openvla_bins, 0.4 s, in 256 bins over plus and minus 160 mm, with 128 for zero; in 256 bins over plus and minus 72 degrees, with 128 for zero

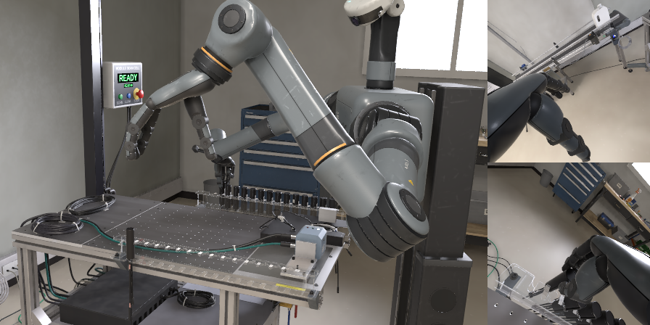R -86 86 1991, -3 98 21, 35 -19 92, 17, tips 16 28 123, 25 63 125, 6 62 124, -14 43 56. L -113 -19 801, -3 98 21, 100 4 -3, 96, tips 17 13 122, 29 -106 123, 6 -107 125, -18 -107 121. Base. Camera 570, 3 -98 -21

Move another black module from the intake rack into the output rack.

123 133 114 128 128 128 6 128 128 128 128 128 128 128 128 128 128 128 128 128 128 128 128 128 128 255 128 128 128 128 128 128 128 128 128 128 128 128 128 128 128
